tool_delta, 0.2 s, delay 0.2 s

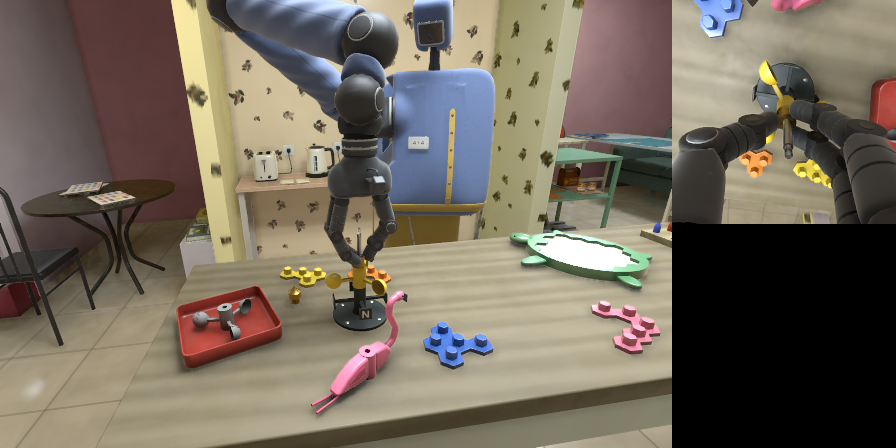R 36 269 586, 0 100 0, -97 0 -25, 7, tips 0 -16 176, 15 15 178, -15 13 178. Camera 403, -1 34 94, 100 4 0

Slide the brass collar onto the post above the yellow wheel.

R500500499500500501516t500491500i500509500m500510500
